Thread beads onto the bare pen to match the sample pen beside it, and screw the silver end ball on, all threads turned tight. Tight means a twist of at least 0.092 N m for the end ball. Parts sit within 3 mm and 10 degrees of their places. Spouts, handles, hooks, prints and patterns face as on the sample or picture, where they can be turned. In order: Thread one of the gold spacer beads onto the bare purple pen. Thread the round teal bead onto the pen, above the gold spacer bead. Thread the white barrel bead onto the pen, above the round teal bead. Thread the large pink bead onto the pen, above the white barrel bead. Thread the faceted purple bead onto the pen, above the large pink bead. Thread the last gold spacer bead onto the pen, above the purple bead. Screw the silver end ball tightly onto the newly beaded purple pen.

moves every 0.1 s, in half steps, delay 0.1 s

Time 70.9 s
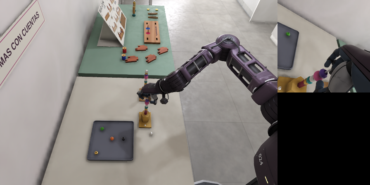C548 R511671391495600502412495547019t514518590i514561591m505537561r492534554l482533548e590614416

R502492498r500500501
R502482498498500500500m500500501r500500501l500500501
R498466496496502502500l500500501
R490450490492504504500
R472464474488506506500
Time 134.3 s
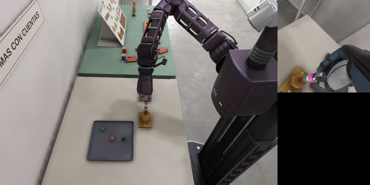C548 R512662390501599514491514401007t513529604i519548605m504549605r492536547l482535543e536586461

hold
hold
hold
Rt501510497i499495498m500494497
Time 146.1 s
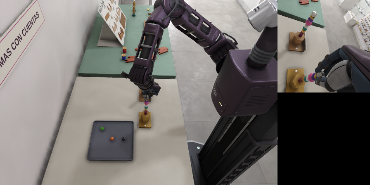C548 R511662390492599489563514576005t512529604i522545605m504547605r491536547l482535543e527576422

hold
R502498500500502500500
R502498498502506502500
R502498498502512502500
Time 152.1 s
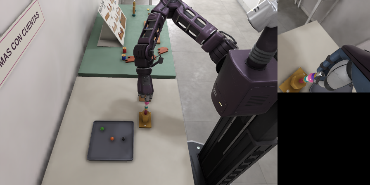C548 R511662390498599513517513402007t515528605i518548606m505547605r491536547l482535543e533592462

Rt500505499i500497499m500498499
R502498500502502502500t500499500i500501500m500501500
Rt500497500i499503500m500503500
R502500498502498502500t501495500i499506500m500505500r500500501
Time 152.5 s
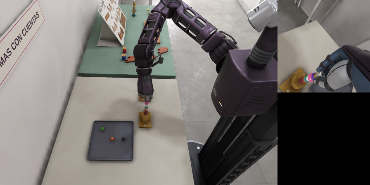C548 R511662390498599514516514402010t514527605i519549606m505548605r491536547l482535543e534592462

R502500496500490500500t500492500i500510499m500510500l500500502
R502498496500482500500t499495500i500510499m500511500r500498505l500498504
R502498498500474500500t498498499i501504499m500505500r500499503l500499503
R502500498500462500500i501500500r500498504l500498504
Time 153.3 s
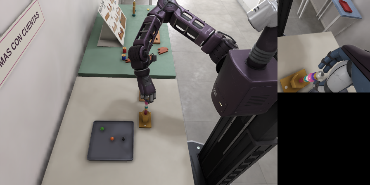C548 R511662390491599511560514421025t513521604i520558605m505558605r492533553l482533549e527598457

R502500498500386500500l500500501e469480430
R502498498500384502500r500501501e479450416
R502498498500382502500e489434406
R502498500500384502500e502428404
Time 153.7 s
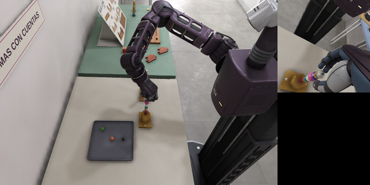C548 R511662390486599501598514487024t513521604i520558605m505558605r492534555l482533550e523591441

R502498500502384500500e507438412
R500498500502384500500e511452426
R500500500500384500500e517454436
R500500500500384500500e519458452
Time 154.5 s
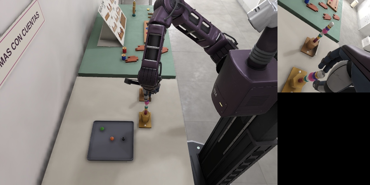C548 R511662390499599486509514599024t513521604i520558605m505558605r492534555l482533550e528575423

R500498496500386500500
R502498496500384500500e517482534
R500500498500384500500e511500558
R500500498500384500500
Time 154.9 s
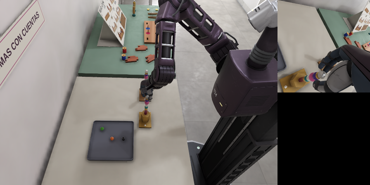C548 R511662390510599489436515575024t513521604i520558605m505558605r492534555l482533550e531571429

R500498496500384500500e502534596
R502498496500384500500e498558616
R502500496498386500500e500584626
R500500498498384500500e512586618
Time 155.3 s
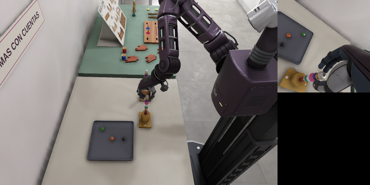C548 R512662390515599500401515506024t513521604i520558605m505558605r492534555l482533550e532582450

R500500498500384500500
R502500498500388502500e523552568
R502500496500402502500
R502500498500418502500
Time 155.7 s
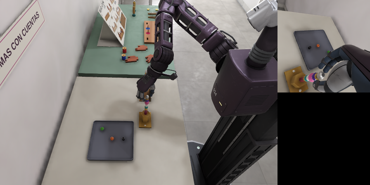C548 R512662390511599510426515435024t513521604i520558605m505558605r492534555l482533550e535592464

R500498498500438502500
R502498498500456500500
R502500498500476500500
R502500498500490500500
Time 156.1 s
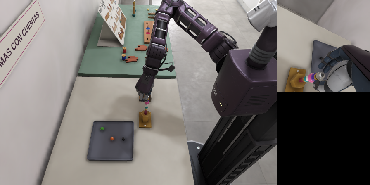C548 R511662390506599513457514411024t513521604i520558605m505558605r492534555l482533550e536595466

hold
hold
hold
R502500500t500504500i500496500m500496500
R502500502
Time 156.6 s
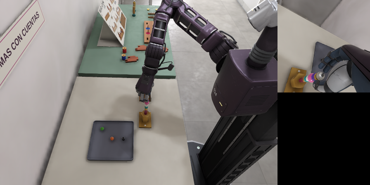C548 R511662390506599513458514410023t513522604i520557605m505557605r492534555l482533550e536595467

Rt500504500i500496500m500496500
Rt500503500i500496500m500496500
Rt500503500i500496500m500496500
Rt500503500i500496500m500496500
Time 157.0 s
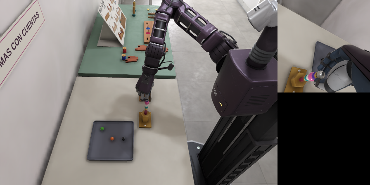C548 R512662391506599513458514410013t513527604i520552605m505552605r492534555l482533550e536595467

Rt499503500i500495500m500496500
Rt499500500i500499500m501500500
Rt500508498i499497499m500497499
R502500496t502516494i498493497m500493496r500500498l500500498
Rt503522491i498490496m499490495l501500498
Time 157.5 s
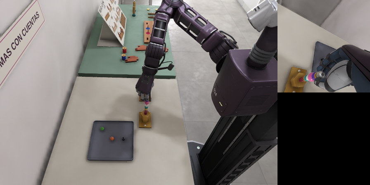C548 R512662391506599513458514410009t513529604i520550605m505550605r492534555l482533550e536595467

Rt502520492r500500498
Ri498488496m499490496r500500498l501500498
Rt502519492r500500498
Rm500491496r500500498l500500498
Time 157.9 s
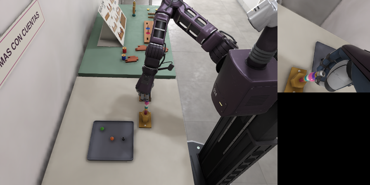C548 R512662390506599513458514410007t513530604i520549605m504548604r492534552l483533547e536595467

Rr500500498l500500498
hold
Rr500500498l500500498
R502498498500508500500
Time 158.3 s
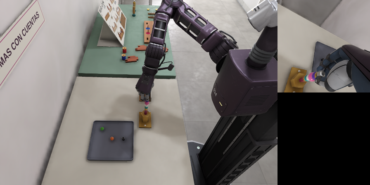C548 R512662390506599513458514410007t513530604i520550606m504549605r492534550l482533545e536595467

R502498498500522500500
R500498498500536500500r500501498l500501499
R502498496500540500500
R502500498500542500500
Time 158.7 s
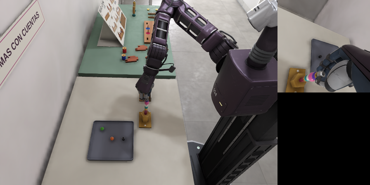C548 R511662390509599511441514420007t512530604i520549605m504549605r492534548l482534543e536594466

R502500498502542500500
R502500498502542500500i498489495r499501499l500501499e494488486
R502498498500540500500
R500498500500540500500t507519492
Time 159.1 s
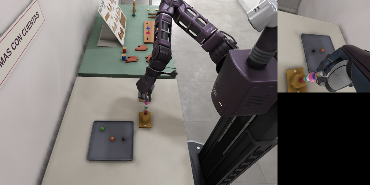C548 R512662390511599509421514440006t509530603i520548605m505550605r491535547l482535543e535592463

R500498500500542500500
R500500500500534500500
R502500500500518500500
Rt509520492m500489495r500501500
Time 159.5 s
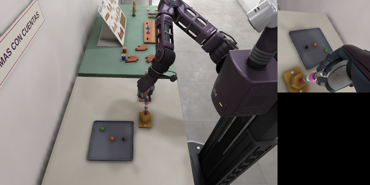C548 R512662390513599505410514459006t509530603i520548605m505550605r491535547l482535542e533592461

hold
hold
R502498500502516500500
R502498500502532500500
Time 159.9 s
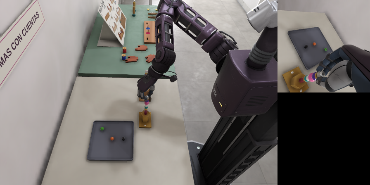C548 R511662390513599505409514462007t511530604i520549605m505550605r491536547l482535542e533591461

R502500498500540500500e488486474
R502500498500538500500
R502498500500524500500t509519492
hold
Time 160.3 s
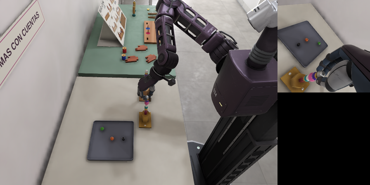C548 R512662390514599502402514484007t510530604i520549605m506550605r491536547l482535542e531589456

hold
Rt508515495i498492497m499491496
Rt503505499i499497499m500497499
R502500498502502500500t500499500i500501500m500501500
Rt500497500i500503500m500503500
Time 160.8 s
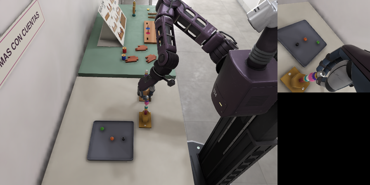C548 R512662390514599502402514485008t510529604i521549605m505550605r491536547l482535542e531589456

Rt500495500i500505500m500505500
Rt502492500i500508500m500507500r500499504l501498502
Rt502494500i499508500m500505500r500499503l500499504
Ri499504500m500502500r500498506l500499503
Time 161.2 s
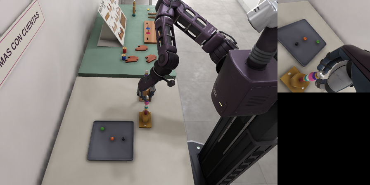C548 R512662390514599503402514486021t511523604i521556605m506557605r491535549l482534544e531589455

Ri499500500r500500503l500499505
Rr500500503
Rr500500502
Rt501500500
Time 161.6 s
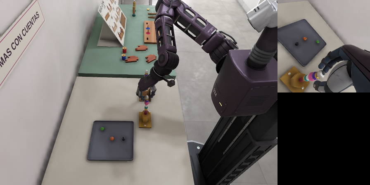C548 R512662390514599503402514486024t512521604i520557605m505558605r491535554l482532549e531589455

Rr500500501l501500501
Rr500500501
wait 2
R500498498t500503500i500496500m500495500r500499501
R498498498498498500500
Rt500503501i500496500m500495500
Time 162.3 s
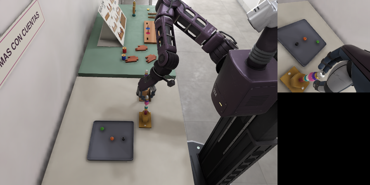C548 R511662390514599502402514485019t513523604i520554605m505554605r492534556l482532550e531589456

Rt500503501i500496500m500495500
Rt500503500i500496500m500495500
Rt500505500i500496500m500495500
Rt500505500i500496500m500495500
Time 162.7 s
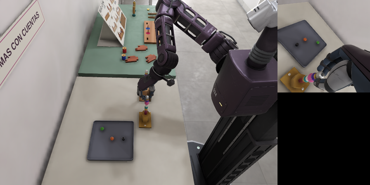C548 R511662390514599502402514485012t513526605i520550605m506549606r492533556l482532550e531589456

Rt500504499i500499500m500498499
Rt501513496i499495498m499495497r500500498l500501499
R504500498t502520491i498492496m499491494l500500498
Rt502522491i498490496m499490494r500500497
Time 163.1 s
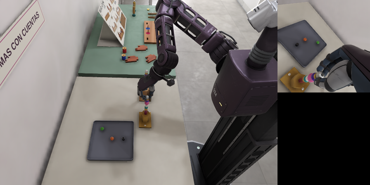C548 R511662390514599502402514485008t513528604i520549605m505548605r492534554l482533549e531589456

R504498498i498489496m499489495l501500498
R504498498r500500498l501501498
Rm500488495r500500498
Rt502517494i499491497m501490496r500500498l500500498
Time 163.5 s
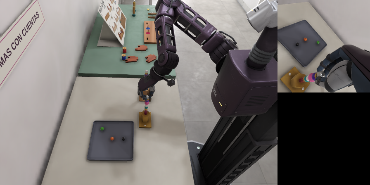C548 R512662390514599502402514485007t513529604i519549605m504548605r492533552l483533547e531589456

Rr500500498l500500498
Rr500500498
Rt501518493i498492497m499490495r500500498l500500498
R502498498500508500500
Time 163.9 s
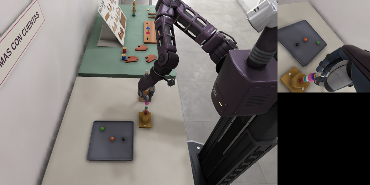C548 R512662390514599502402514485008t513528604i520548605m505548605r492533550l482533545e531589456

R502498498500524500500
R502498498502536500500t501519493i498491497r500501499l500501499e491482468
R502498498502542500500e493468458
R504498498500542500500t503520492m500489494e499460454
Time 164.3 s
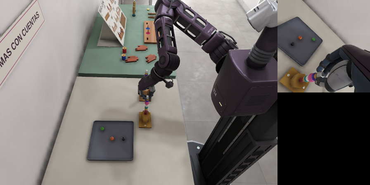C548 R511662390514599499401514505007t512528604i520548605m505548606r492534548l482534543e529586451

R504500498500542500500i498491496r500501499l500501500e501460454
R502498500500542500500m500488494
R502498498500542498500t504521492e501470456
R502498498500540498500r499501499e505468456
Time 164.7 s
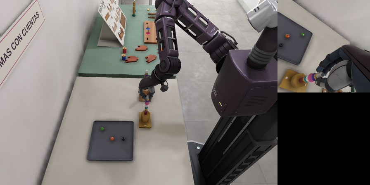C548 R511662390513599495407514534008t511528604i520548605m507549605r492535547l482535543e529580442

R504498498500540500500
R504498498502532500500t507521491m497487493e503482466
R504498498500518500500
R502498498
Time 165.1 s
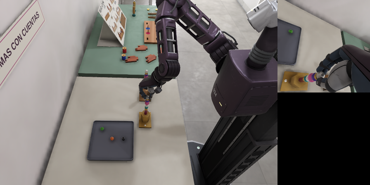C548 R512662390512599492416514553007t510529604i520548605m507550606r491536547l482535543e530575435

hold
Rt508521492m498485493r500501500
hold
hold
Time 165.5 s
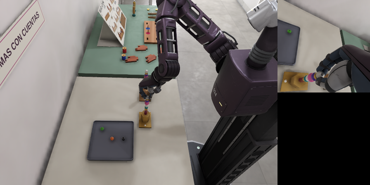C548 R511662390512599492416515553008t511528604i520548605m509549606r491536547l482535543e530576436

hold
R504498498502514500500t509521492m495485492
R504500498502528500500e504486470
R504500498502534500500e509476460
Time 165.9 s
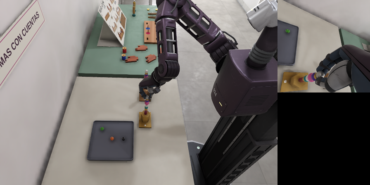C548 R511662390512599492421514560005t512530604i520549605m502545604r491536547l482535543e530575433

R504498498500534502500i497488495m502493496
R502498500500522502500i497486494m503499500
R500500500500510500500
Ri496486495m501501501
